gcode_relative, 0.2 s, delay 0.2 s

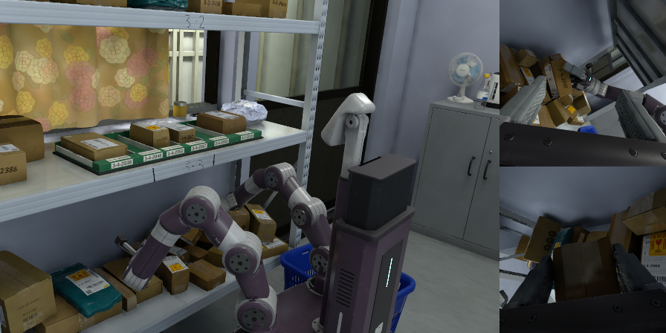R 637 -52 197, 54 78 -32, 43 -58 -69, 78. L 464 192 284, 60 -80 5, -57 -39 73, 94. Base. Camera -564 1040 956, 60 -74 -31, -76 -64 7

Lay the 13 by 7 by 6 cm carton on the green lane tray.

T1 G91 G1 X-2.1 Y39.1 Z30.6 A9.0 B1.6 C-0.5 S68.4
T2 G91 G1 X21.2 Y-14.4 Z-5.7 A-9.8 B4.3 C0.2 S94.0
